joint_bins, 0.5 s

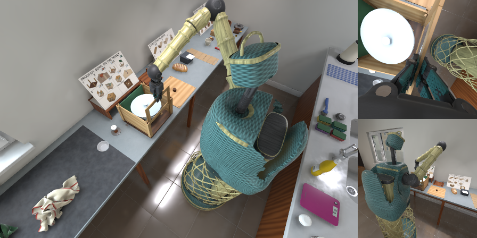R joints 137 24 50 122 -57 -58 -16, 575 -24 353, 0 0 -100, -100 3 0, 5. Torso joints 738. Base. Camera 65 565 1237, 28 -48 -83, -85 -52 2

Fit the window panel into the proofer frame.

114 120 116 132 109 148 140 0 128 128 128 128
